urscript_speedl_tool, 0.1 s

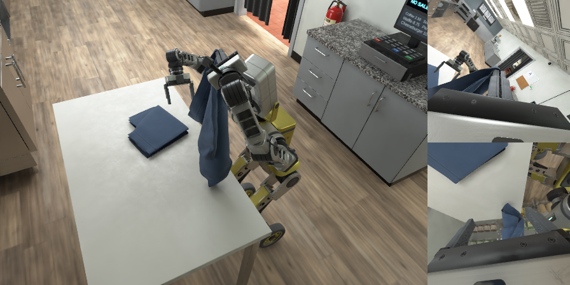R -127 891 1151, 19 77 -61, 91 11 41, 110. L 37 477 856, -17 0 99, 80 -59 14, 2. Base. Camera 1937, 2 72 70, 100 -3 0

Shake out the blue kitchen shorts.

speedl(in_tool([0.000, 0.000, 0.000, 0.00, 0.00, 0.00]), a=5) # right
rq_move(0) # right
speedl(in_tool([0.000, 0.000, 0.000, 0.00, 0.00, 0.00]), a=5) # left
rq_move(255) # left
set_base([0.000, 0.000, 0.00])
